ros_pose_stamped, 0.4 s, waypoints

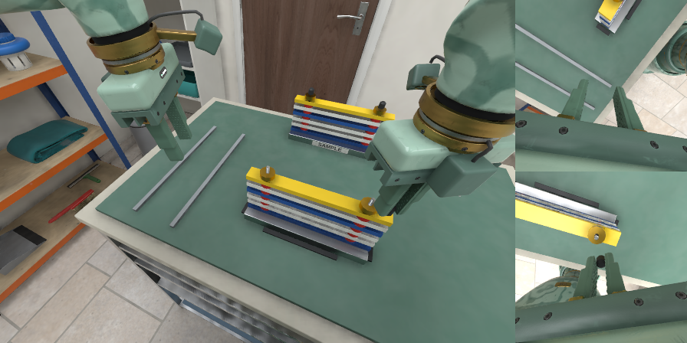R 366 -139 184, 2 0 -100, 25 -97 0, 13. L 420 169 210, 7 -11 -99, -99 -8 -6, 38. Base. Head 8 46. Camera 174 12 425, 68 10 -73, 14 -99 0
right_pose: {position: {x: 0.3661, y: -0.1393, z: 0.1845}, orientation: {x: 0.992, y: 0.127, z: 0.007, w: 0.001}}
right_gripper: {position: 0.0130}
left_pose: {position: {x: 0.4201, y: 0.1688, z: 0.2104}, orientation: {x: 0.733, y: -0.677, z: 0.062, w: 0.017}}
left_gripper: {position: 0.0376}
base: {forward: 0.0000, left: 0.0000, turn_left: 0.000}
head: {pan: 0.143, tilt: 0.811}

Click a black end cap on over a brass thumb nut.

right_pose: {position: {x: 0.3740, y: -0.1382, z: 0.1845}, orientation: {x: 0.992, y: 0.126, z: 0.008, w: 0.000}}
right_gripper: {position: 0.0000}
left_pose: {position: {x: 0.4193, y: 0.1684, z: 0.2103}, orientation: {x: 0.732, y: -0.679, z: 0.061, w: 0.019}}
